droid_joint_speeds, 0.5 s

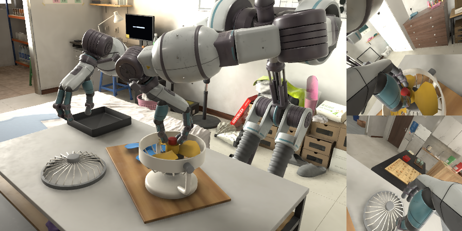R joints 73 42 -34 103 44 -84 28, 804 -261 202, 0 0 -100, 99 11 0, 57, tips 21 19 153, 34 96 155, 9 96 154. L joints 121 20 -106 87 114 -109 -150, 660 55 178, 0 0 -100, 81 -59 0, 25, tips 21 -34 154, 33 -80 154, 9 -78 154. Torso joints 449. Camera 1283 684 586, -66 -66 -36, -72 70 3

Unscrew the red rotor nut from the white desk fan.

[0.00, 0.00, 0.00, 0.00, 0.00, 0.00, 0.00, 0.52, 0.000, 0.000, 0.000, 0.000, 0.000, 0.000, 0.000, 0.000, 0.000, 0.00, 0.08, -0.03, -0.10, 0.34, 0.27, 0.61, 0.92, 0.002, -0.032, -0.009, -0.002, 0.016, -0.004, 0.000, 0.017, -0.006, -0.001]
